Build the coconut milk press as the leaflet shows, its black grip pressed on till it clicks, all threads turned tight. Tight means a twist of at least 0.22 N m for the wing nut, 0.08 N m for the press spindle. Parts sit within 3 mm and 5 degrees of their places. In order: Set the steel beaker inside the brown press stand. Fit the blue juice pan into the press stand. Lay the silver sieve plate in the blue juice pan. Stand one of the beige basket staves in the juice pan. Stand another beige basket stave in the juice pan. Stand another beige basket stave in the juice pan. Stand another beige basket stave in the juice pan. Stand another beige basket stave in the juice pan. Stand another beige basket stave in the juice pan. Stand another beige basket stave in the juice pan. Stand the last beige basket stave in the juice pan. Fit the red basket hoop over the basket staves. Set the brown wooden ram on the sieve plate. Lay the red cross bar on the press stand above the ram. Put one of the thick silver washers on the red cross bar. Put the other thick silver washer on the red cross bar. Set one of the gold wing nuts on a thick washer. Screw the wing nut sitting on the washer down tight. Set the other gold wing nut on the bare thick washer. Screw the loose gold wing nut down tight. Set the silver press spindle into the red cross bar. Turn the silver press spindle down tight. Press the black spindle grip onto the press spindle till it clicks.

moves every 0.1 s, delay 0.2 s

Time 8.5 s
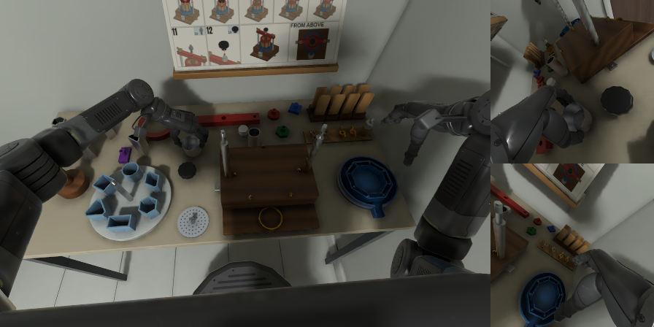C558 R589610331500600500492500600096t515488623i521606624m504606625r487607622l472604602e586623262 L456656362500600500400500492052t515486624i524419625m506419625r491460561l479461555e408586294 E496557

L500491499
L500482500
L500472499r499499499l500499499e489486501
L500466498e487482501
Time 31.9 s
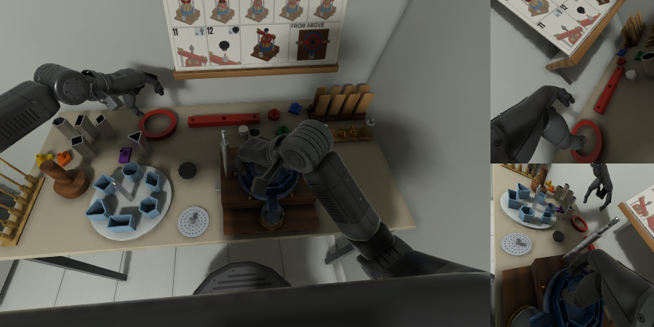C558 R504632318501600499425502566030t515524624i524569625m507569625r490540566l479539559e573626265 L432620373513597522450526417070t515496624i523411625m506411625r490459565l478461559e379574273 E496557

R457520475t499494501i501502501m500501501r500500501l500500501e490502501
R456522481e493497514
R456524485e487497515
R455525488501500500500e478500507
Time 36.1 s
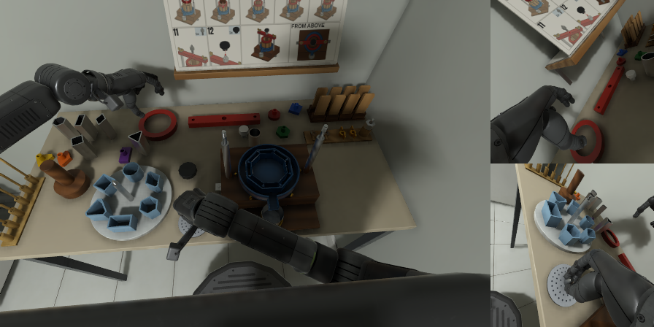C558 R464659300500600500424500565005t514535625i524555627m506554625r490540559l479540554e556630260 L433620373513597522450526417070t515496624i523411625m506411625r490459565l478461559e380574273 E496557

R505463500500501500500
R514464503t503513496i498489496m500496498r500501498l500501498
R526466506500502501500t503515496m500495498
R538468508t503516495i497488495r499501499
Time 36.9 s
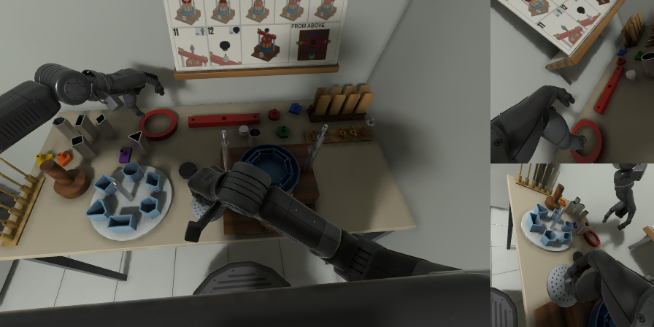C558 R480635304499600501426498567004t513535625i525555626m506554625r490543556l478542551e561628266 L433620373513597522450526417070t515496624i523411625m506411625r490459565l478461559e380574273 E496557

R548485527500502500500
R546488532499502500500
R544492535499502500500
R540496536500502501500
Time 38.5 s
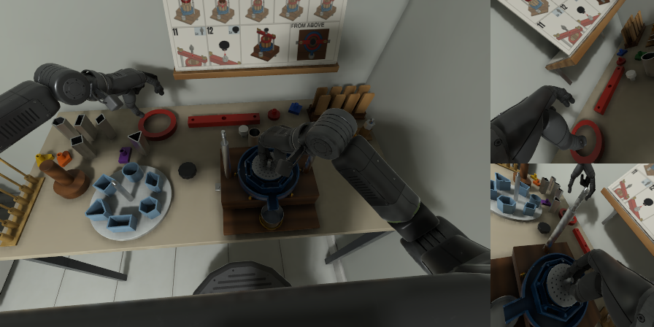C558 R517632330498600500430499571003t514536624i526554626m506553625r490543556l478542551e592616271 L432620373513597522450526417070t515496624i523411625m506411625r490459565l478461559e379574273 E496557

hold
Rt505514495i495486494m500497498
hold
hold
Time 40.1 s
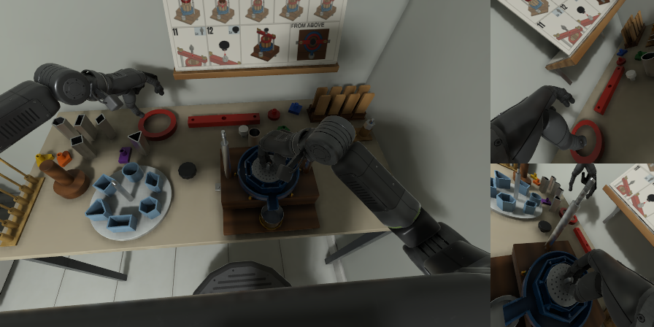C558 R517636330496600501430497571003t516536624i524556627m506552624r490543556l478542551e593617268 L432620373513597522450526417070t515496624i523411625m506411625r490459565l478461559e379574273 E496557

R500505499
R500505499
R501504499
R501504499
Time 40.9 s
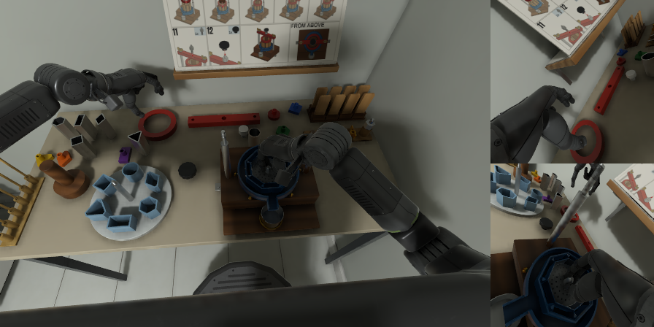C558 R517641330496600501430497571003t516536624i524556627m506552624r490543556l478542551e593618266 L432620373513597522450526417070t515496624i523411625m506411625r490459565l478461559e379574273 E496557

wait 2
Rt501507498i498492497
Rt501500500i500499500m500499500
Rt500499500i500501500m500501500
Rt500498500i500502500m500502500
Rt500498500i499502499m500503500
Rt500497500i499502500m500504501
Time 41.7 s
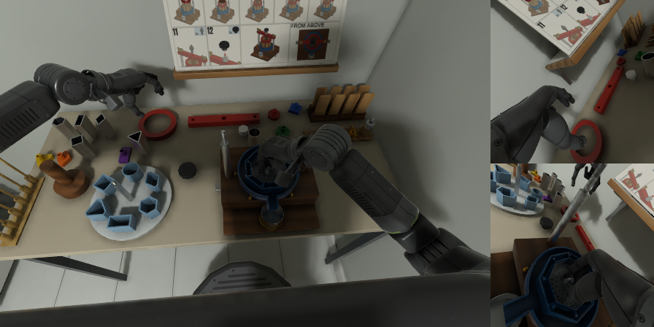C558 R517641330496600501430497571006t515535624i525558627m506552624r490543556l478542551e594618266 L432620373513597522450526417070t515496624i523411625m506411625r490459565l478461559e379574273 E496557

Rt500492500i500509499m500512501r500498503l500499503
Ri499511499m500515501r500497504
Rt500495500i500507499m500510501r500498507l501498506
Ri500502499l500499504
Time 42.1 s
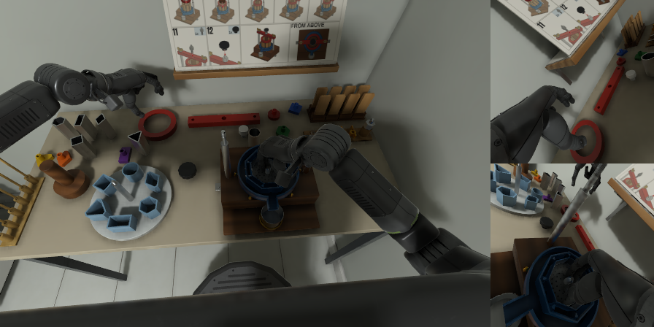C558 R517641330496600501430497571014t515531624i524562627m506558625r490543556l478542551e594618266 L432620373513597522450526417070t515496624i523411625m506411625r490459565l478461559e379574273 E496557

Ri500498500r500499503l500500503
Rr500500502l500500502
Rr500500502
Rr500500502
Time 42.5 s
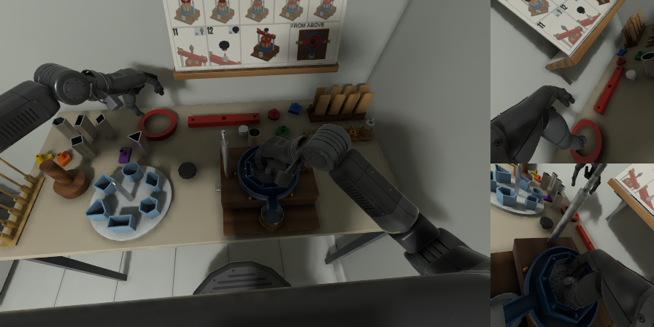C558 R517641330496600501430497571027t515526624i524568625m506568626r490540563l478540557e594618266 L432620373513597522450526417070t515496624i523411625m506411625r490459565l478461559e379574273 E496557

Rr500500502l501500501
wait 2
R500491500l500499501
R500483500501501501500
R501477502502505501500
R502477505502509501500
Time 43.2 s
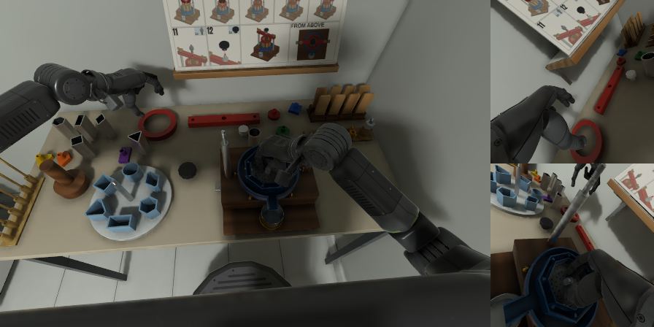C558 R517640330496600501430497571027t515526624i524567626m506568626r490540566l479539559e593618266 L432620373513597522450526417070t515496624i523411625m506411625r490459565l478461559e379574273 E496557

R502477512503513502500
R503477519505515503500
R504477526506518502500
R505477529506519502500
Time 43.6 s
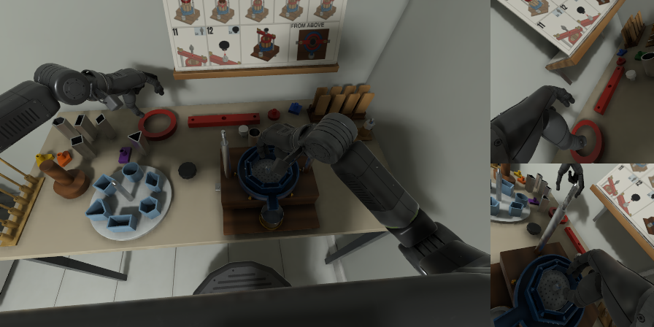C558 R517631333494600505440493580027t515526624i524567626m506568626r490540566l478539560e592618269 L432620373513597522450526417070t515496624i523411625m506411625r490459565l478461559e379574273 E496557

R506478531506519502500
R508479531506518502500
R509478532506518502500
R510479531506518502500
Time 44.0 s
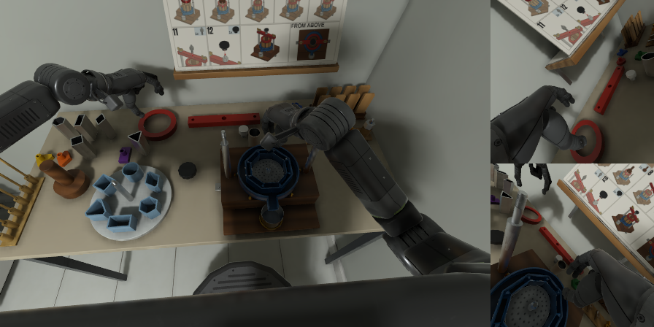C558 R519622345494599514462484591027t515526624i524567626m506568626r490540566l478539560e585619273 L432620373513597522450526417070t515496624i523411625m506411625r490459565l478461559e379574273 E496557

R509481528506517501500
R507484523505514501500
R505488516504510500500
R504493510502506500500
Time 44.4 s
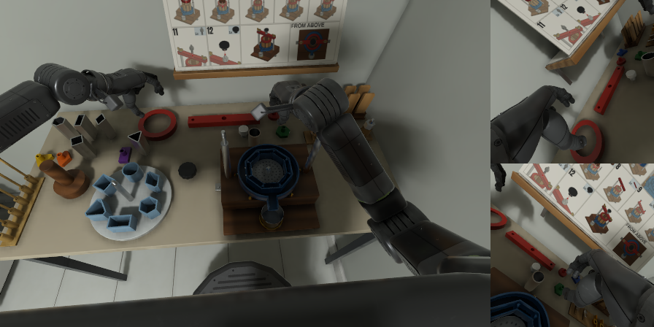C558 R523615358496597523485477596027t515526624i524567626m506568626r490540566l478539560e579618280 L432620373513597522450526417070t515496624i523411625m506411625r490459565l478461559e379574273 E496557

R502496504501503500500
R502498501
R501499499
hold
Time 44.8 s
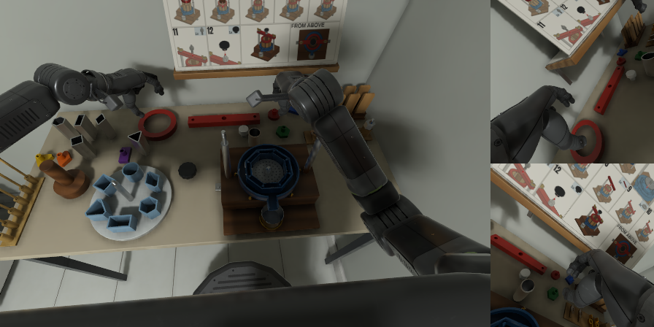C558 R524612362498597526493474596027t515526624i524567626m506568626r490540566l478539560e575617283 L432620373513597522450526417070t515496624i523411625m506411625r490459565l478461559e379574273 E496557

hold
R501502499e495505498 L501501499e502509499
R501509499e487517494 L501508499e505528498
R501517499e480528493 L501517499e508545497
R501520499e478532493 L501521499e509550497
R501516499e479528495 L500516500e509544498
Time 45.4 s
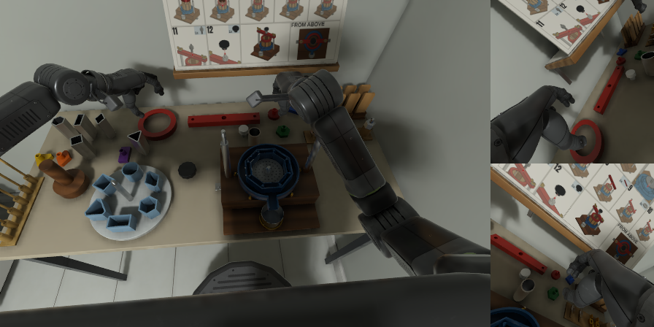C558 R524613362497597526493474596027t515526624i524567626m506568626r490540566l478539560e573618281 L432620372513597522450526417070t515496624i523411625m506411625r490459565l478461559e380577272 E496557

R501507499e481518495 Le509531498
R501501499e487508496
hold
hold
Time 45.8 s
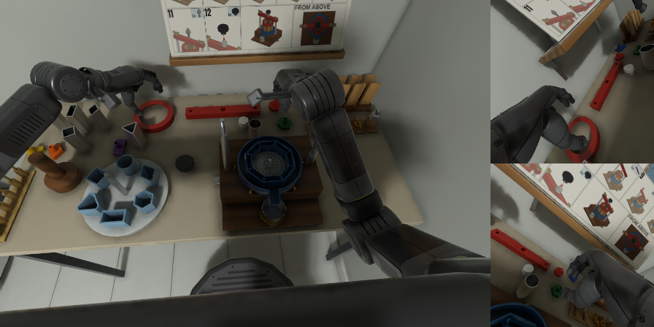C559 R524612360497597525493475596027t515526624i524567626m506568626r490540566l478539560e565622277 L432620371513597522450525417070t515496624i523411625m506411625r490459565l478461559e384587269 E496557

hold
hold
R508497499t500504500i500496500m500495500e511497503
R517495499499500500500i500498499m500498499e518496504
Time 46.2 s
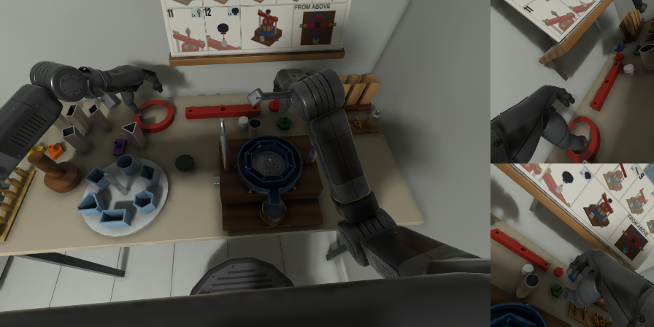C559 R524612360498597526493474596027t515526624i524567626m506568626r490540566l478539560e564622277 L432620371513597522450526417070t515496624i523411625m506411625r490459565l478461559e384588269 E496557

R529494500498500500500t501508498i499495499m500496498r500500498l501500498
R537495502496499500500t500499500i500499500m500499500r500501500l501500500
R545499505495499500500t500504499i500498500m500497500r500500499
R549505508495499500500t500507498i500496499m500495499r500501498l500501498
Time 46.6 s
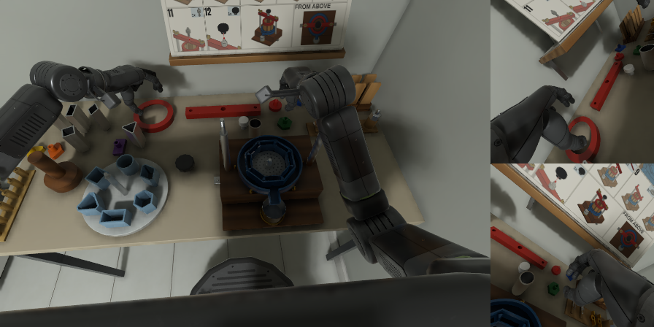C559 R529610360498597524493475597019t515530624i524564625m506565625r490540566l479539559e569621278 L433620371513597522450526417070t515496624i523411625m506411625r490459565l478461559e384587269 E496557

R549513511495500501500t500499500i500500501m501500500r500500501l500500501
R549519515495500501500t500502500i500498500m500499500r500500499l500500499
R545522519495500501500t499495502i500502501m500502501r500500502l500500502
R543522524495500500500r500500501l500500501
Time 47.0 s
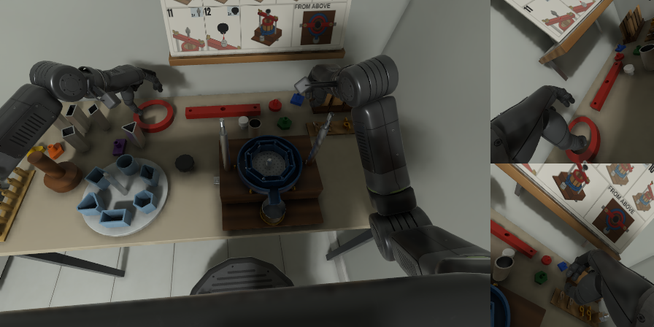C559 R547613363497598518492482598011t516535623i523561625m506561624r490541564l479539558e579618277 L432620371513597522450526417070t515496624i523411625m506411625r490459565l478461559e384587269 E496557

R536518530496500500500
R530512534496500499500t500499500
R520505539495500499500
R512500541495500498500
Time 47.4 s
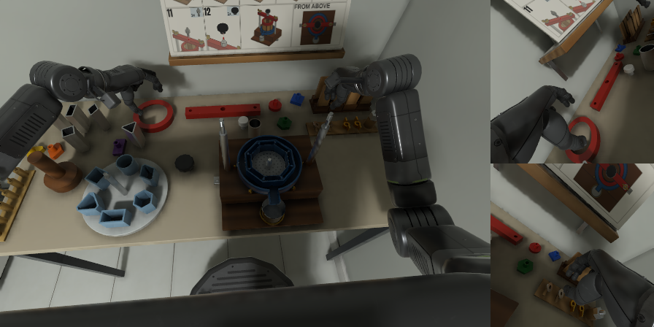C559 R564621372496599511491489599017t515531624i523563626m506562625r490540566l479539560e586615278 L432620371513597522450526417070t515496624i523411625m506411625r490459565l478461559e384587269 E496557

R503498539496500498500
R498497535496500498500
R495497525497500498500
R496497518
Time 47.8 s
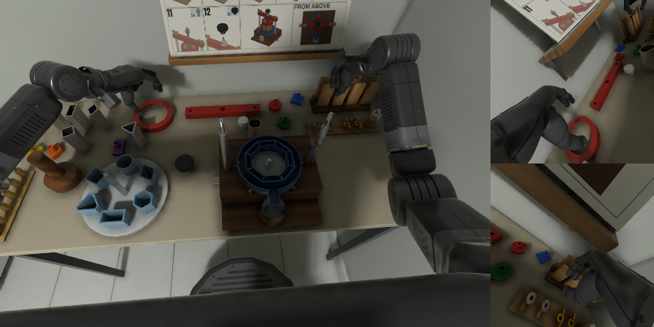C559 R570623388498600503491496600017t515531624i523563626m506563625r490540566l479539560e584606291 L432620371513597522450525417070t515496624i523411625m506411625r490459565l478461559e384587269 E496557

R498499508500500499500
hold
hold
hold
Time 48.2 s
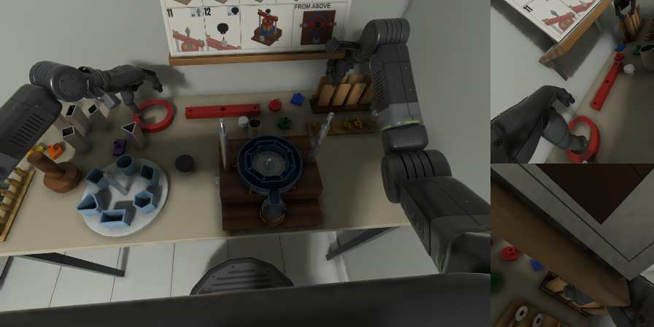C559 R569623396500600500491500600017t515531624i523563626m506563625r490540566l479539560e580599298 L432620370513597522450526417070t515496624i523411625m506411625r490459565l478461559e384587269 E496557

R500506499
R500513499
R500516499500501499500
R500513499
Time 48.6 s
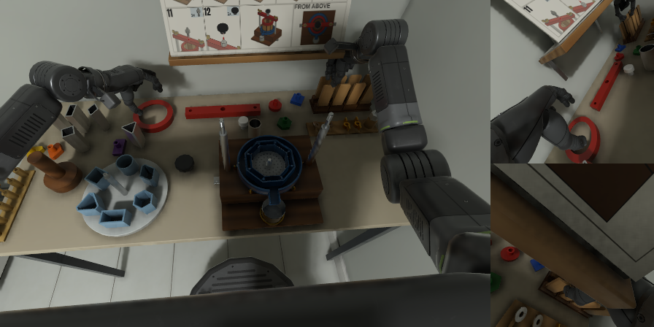C559 R568624396500600500491500600017t515531624i523563626m506563625r490540566l479539560e580600298 L432620370513597522450525417070t515496624i523411625m506411625r490459565l478461559e384587269 E496557

hold
hold
R500499499
Rt500505500i500494500m500496500
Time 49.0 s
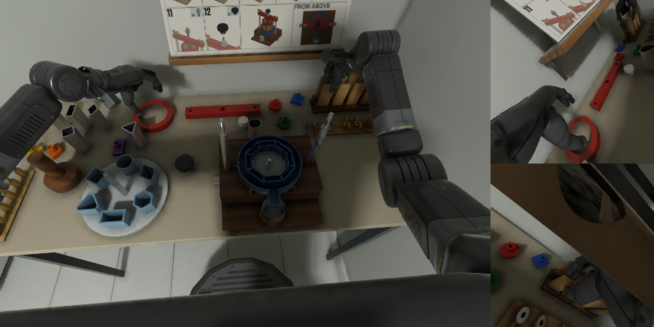C559 R568629396501600500492500600017t515531624i523563626m506563625r490540566l479539560e579601297 L432620370513597522450525417070t515496624i523411625m506411625r490459565l478461559e384587269 E496557

hold
Ri500494499m500495500
Rt500504500i500494499m500495500
Rt500504500i500494500m500495500
Rt500501500i500499500m501500500
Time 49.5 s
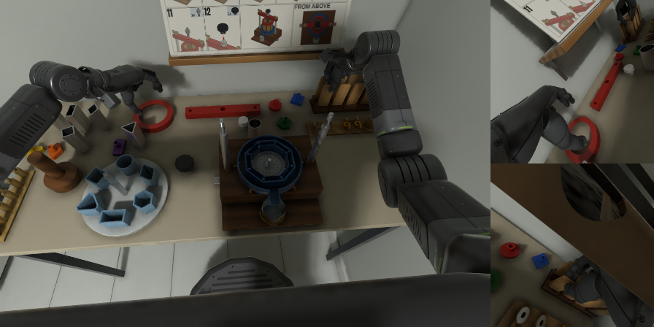C559 R568629396501600500492500600008t515535624i524557626m506559625r490540566l479539560e579601297 L432620370513597522450525417070t515496624i523411625m506411625r490459565l478461559e384587269 E496557

Rt501507498i499498499m500498499r500500499l500500499
Rt502514495i498496497m500495497r500500497l500500497
Rt502518493i498493496m499492496l501500497
Rt502516494i498492497r500500497
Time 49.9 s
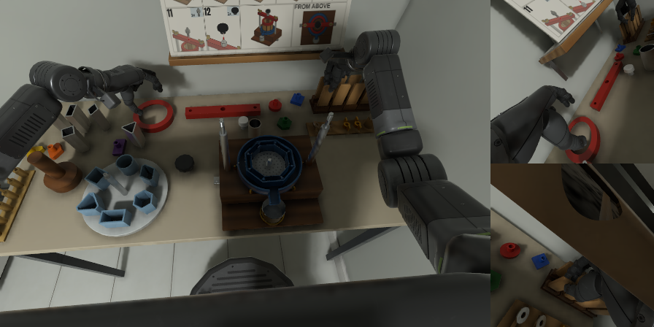C559 R568629396501600500492500600007t515535625i524556626m507557626r490540566l479539560e579601297 L432620370513597522450526417070t515496624i523411625m506411625r490459565l478461559e384587269 E496557

Rt502516494i499490496m499491496r500500497l501501497
hold
Rr500500497
Rt501516494i498491497r500500497l500500498
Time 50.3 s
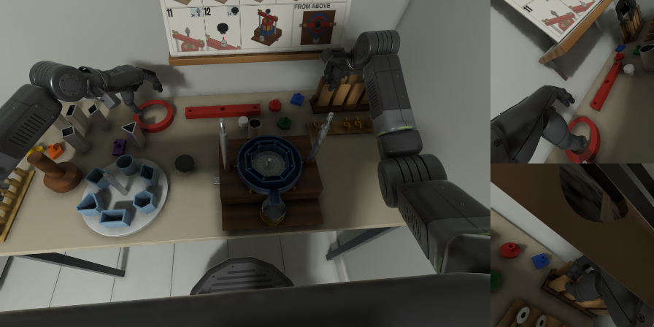C559 R568629396501600500492500600004t515537624i523556625m506556625r490540562l479539556e579601297 L432620370513597522450525417070t515496624i523411625m506411625r490459565l478461559e384587269 E496557

hold
Rr500501497l500500498
hold
R501493499
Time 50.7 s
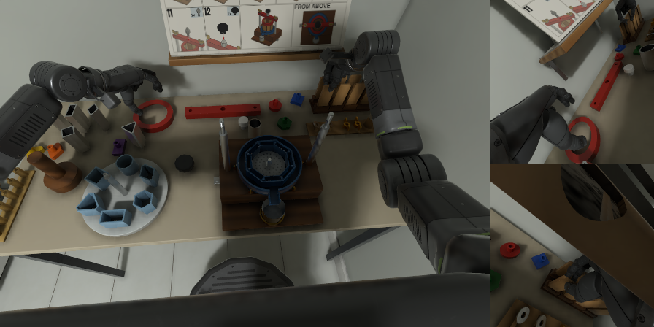C559 R568629396501600500492500600004t515537624i524555625m506556625r490540559l479540553e579601297 L432620370513597522450525417070t515496624i523411625m506411625r490459565l478461559e384587269 E496557

R501485499m499492496r499501499l500501499
R501477499500499501500
R501476498499498501500
R502479497499494501500r500501499l500501499
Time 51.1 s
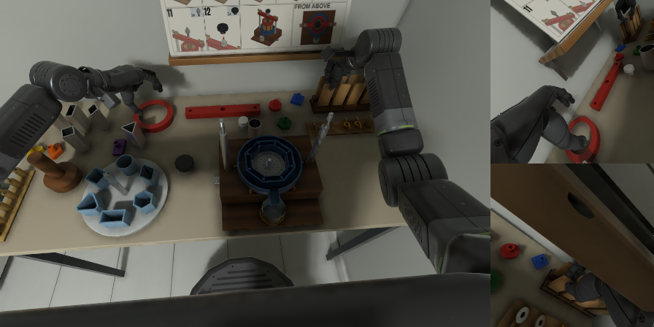C559 R568627396501600500492500600004t515537624i524555625m506556625r490541557l479540552e580601297 L432620370513597522450525417070t515496624i523411625m506411625r490459565l478461559e384587269 E496557

R502488496500490502500
R505494492500487502500
R507496487500486502500
R510494481500484502500
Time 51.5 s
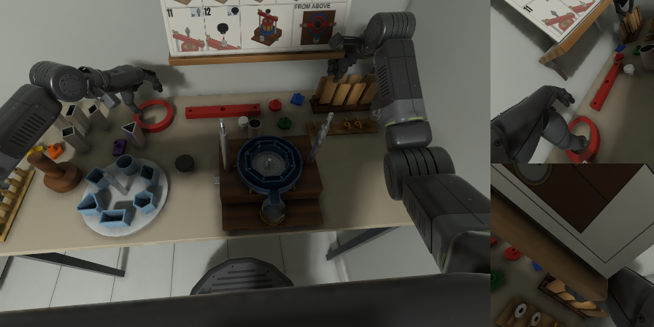C559 R569619395499600500484500599004t515537624i524555625m506556625r490542556l478542551e581598299 L432620370513597522450526417070t515496624i523411625m506411625r490459565l478461559e384587269 E496557

R511494475500482502500
R511492470500481502500
R509491466500480501500
R505490466500481501500
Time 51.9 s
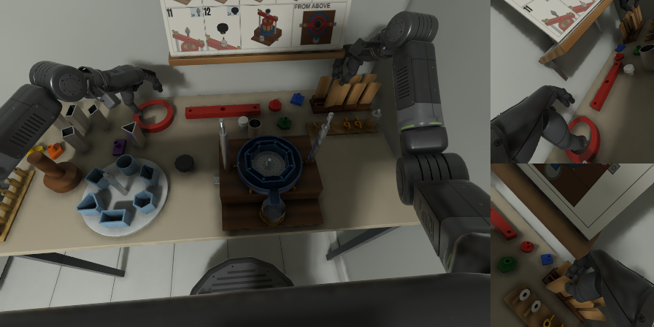C559 R572618388497600499464499593004t515537624i524555625m506556625r490542556l478542551e587599295 L432620370513597522450525417070t515496624i523411625m506411625r490459565l478461559e384587269 E496557

R501489467500481500500
R495489468499481500500
R489488469499480500500 L500499499
R482488470500480500500
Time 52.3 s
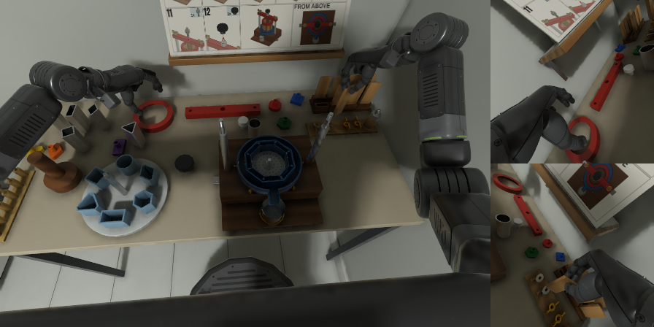C559 R574614376496600499441498581004t515537624i524555625m506556625r490542556l478542551e594601290 L432620371513597522450525417070t515496624i523411625m506411625r490459565l478461559e384587269 E496557

R477487472500480500500
R473487474500481499500
R470487475500481499500i497490496r500501500
R467487476500480499500e502494504
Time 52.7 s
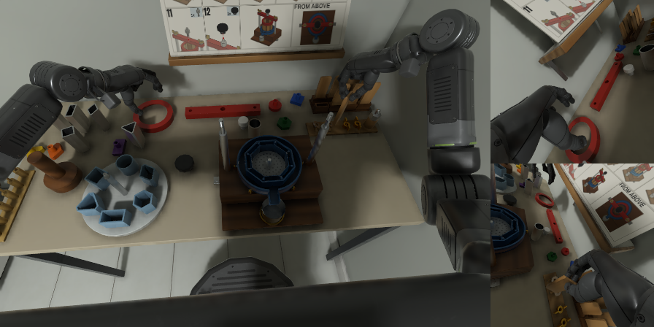C559 R568610364497600499421499562004t515537624i524555625m506556625r490542556l478542551e596601287 L432620371513597522450525417070t515496624i523411625m506411625r490459565l478461559e384587269 E496557

R465487476500480499500e508488505
R465487476500480499500e511483507
R465488476499480499500e506485509
R466488477499480499500e502485512
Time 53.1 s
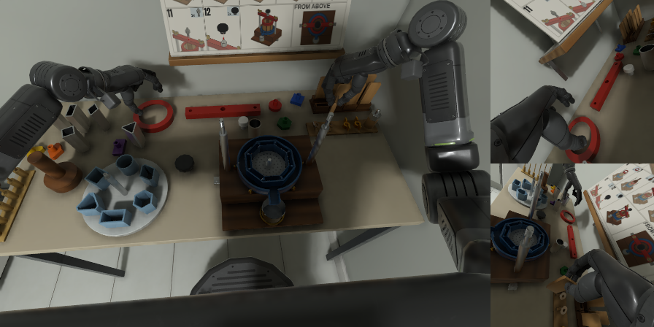C559 R556605355500600499408500538004t515537624i523555625m506556625r490543556l478542551e597599288 L432620371513597522450525417070t515496624i523411625m506411625r490459565l478461559e384587269 E496557

R466489478499480499500e500484513
R467490477500480499500e500483513
R467491476500480499500e496485514
R468492476499480499500e493486515
